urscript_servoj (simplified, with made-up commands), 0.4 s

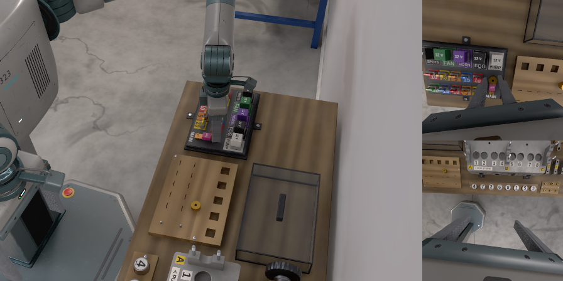R joints 127 70 -89 127 -57 109 -117, 382 -365 316, 0 0 -100, 0 -100 0, 128. L joints 94 42 -103 117 -92 79 -85, 531 191 36, 0 -1 -100, 34 -94 1, 31. Torso joints 663. Camera 798 -664 1085, -20 60 -77, 95 32 0
right: servoj([2.2102, 1.2198, -1.5567, 2.2221, -1.0016, 1.9064, -2.0382])
right: rq_move(0)
left: servoj([1.6434, 0.7375, -1.8005, 2.0433, -1.6055, 1.3773, -1.4874])
left: rq_move(193)
set_torso([0.663])

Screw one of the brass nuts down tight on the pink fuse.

right: servoj([2.2047, 1.2238, -1.5596, 2.2290, -1.0081, 1.9004, -2.0385])
left: servoj([1.6213, 0.7349, -1.7819, 2.0379, -1.6171, 1.3948, -0.3879])
set_torso([0.667])
